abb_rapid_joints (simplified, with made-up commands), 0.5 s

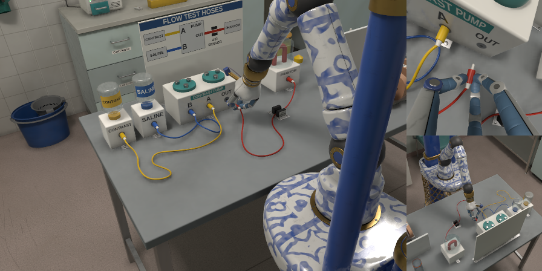R joints 0 28 -8 114 18 10 74, 596 -62 53, 48 -6 -87, -12 -99 0, 7, tips 0 -22 145, 10 -1 149, 1 1 146. Torso joints 501. Base. Camera -355 570 720, 74 -37 -57, -48 -87 -6
MoveAbsJ [-0.4,27.6,-8.0,114.2,17.8,9.6,74.2], v10, fine, tool0;
g_MoveTo 6.5;
Set_thumb [0.0,-22.2,145.0];
Set_index [9.5,-0.7,149.3];
Set_middle [1.3,1.5,146.0];
Set_torso [501.0];
Set_base [0.0,0.0,0.0];

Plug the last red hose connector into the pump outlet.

MoveAbsJ [-0.2,28.2,-7.8,113.3,18.0,9.7,74.2], v10, fine, tool0;
g_MoveTo 28.7;
Set_thumb [0.0,-1.3,135.0];
Set_index [-28.4,-16.7,118.3];
Set_middle [28.3,-16.5,120.0];
Set_base [0.0,-0.1,0.0];
